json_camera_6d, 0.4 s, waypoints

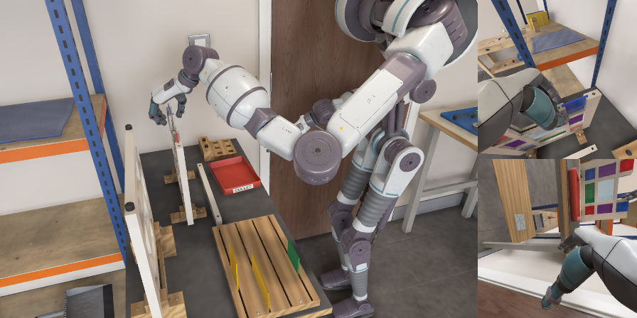R 189 -75 1615, -42 29 86, -78 37 -51, 119, tips 21 -14 152, 30 130 154, 6 130 154. L -231 -145 1192, -2 62 79, 97 -19 17, 32, tips 30 -31 154, 30 -83 155, 6 -84 155. Base. Camera 774, -4 -85 -53
{"right": {"position": [0.189, -0.075, 1.615], "rotation": [0.464, 0.883, -0.076, -0.780, 0.366, -0.508], "gripper": 0.119, "thumb": [0.021, -0.014, 0.152], "index": [0.030, 0.130, 0.154], "middle": [0.006, 0.130, 0.154]}, "left": {"position": [-0.231, -0.145, 1.192], "rotation": [-0.251, -0.764, 0.595, 0.968, -0.188, 0.166], "gripper": 0.032, "thumb": [0.030, -0.031, 0.154], "index": [0.030, -0.083, 0.155], "middle": [0.006, -0.084, 0.155]}, "base": [0.000, 0.000, 0.000]}

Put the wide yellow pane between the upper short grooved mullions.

{"right": {"position": [0.189, -0.075, 1.615], "rotation": [0.463, 0.883, -0.076, -0.780, 0.365, -0.508], "gripper": 0.119, "thumb": [0.021, -0.014, 0.152], "index": [0.030, 0.130, 0.154], "middle": [0.006, 0.130, 0.155]}, "left": {"position": [-0.215, -0.167, 1.146], "rotation": [-0.247, -0.756, 0.606, 0.969, -0.177, 0.174], "gripper": 0.033, "thumb": [0.030, -0.031, 0.154], "index": [0.030, -0.084, 0.155], "middle": [0.006, -0.085, 0.154]}, "base": [0.000, 0.000, 0.000]}
